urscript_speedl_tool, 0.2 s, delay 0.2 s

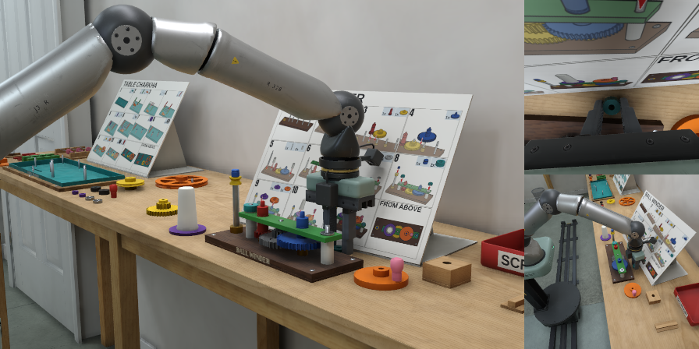R 127 314 1071, 0 100 0, 72 0 -70, 25. Base. Camera 328, 0 17 98, 100 1 0

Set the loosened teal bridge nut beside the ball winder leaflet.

speedl(in_tool([0.000, 0.000, 0.000, 0.00, 0.00, 0.05]), a=5)
rq_move(172)
set_base([0.000, 0.000, 0.00])
